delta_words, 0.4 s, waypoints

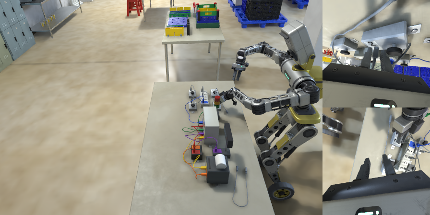R 529 1022 1679, -23 92 -31, -83 -35 -43, 34. L 367 1156 1574, -50 71 49, -70 0 -71, 23. Base. Camera 1208, -4 60 80, 100 7 0

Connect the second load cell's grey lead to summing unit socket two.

R left 52 down 51 near 84 tipnear 17 cw 20 tipright 14 L right 30 up 87 near 67 tipnear 1 ccw 1 open 11 B500500500
